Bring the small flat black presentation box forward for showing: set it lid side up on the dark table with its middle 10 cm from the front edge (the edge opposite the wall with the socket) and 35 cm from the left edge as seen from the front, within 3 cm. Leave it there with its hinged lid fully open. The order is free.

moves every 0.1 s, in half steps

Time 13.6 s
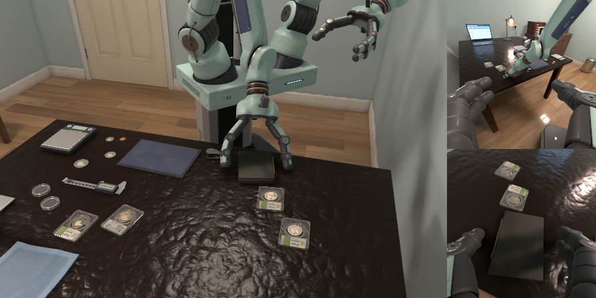C533 R518638446496575434401490494149t500412677i515582678m485585678e500510534 L581582516428538442434488574117t500571677i515432678m485432678e614502625

Rt500492500i500510500m500507500
Rt500497500i500507500
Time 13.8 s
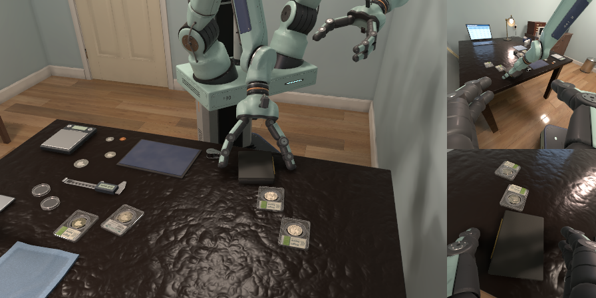C533 R518638446496575434401489494152t500406676i515589678m485589678e500510534 L581582516428538442434488574116t500570677i515431678m485431678e614502625

Rt500501501i500503500
Rt500501500m500501500
R499496502 L495502496500502500500
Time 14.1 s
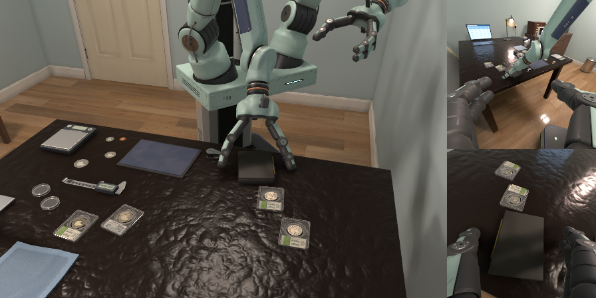C533 R518638446496575434401489494152t500407677i515591678m485590678e500510534 L581582516428538442434488574116t500570677i515431678m485431678e614502625

R498482506t500502500 L482508484501508498500
R494462510500498500500t500501500 L467516468501516496500
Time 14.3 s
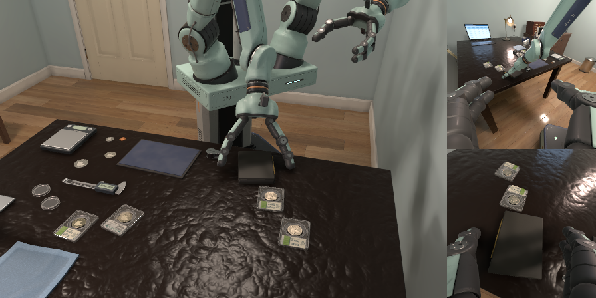C533 R517636447496575434401489495152t500408677i515591678m485591678e499509535 L579583515427538444436488576116t500570677i515431678m485431678e614502623

R483444517498490499500 L450526454502522494500
R471438517497484497500 L443530444502526494500
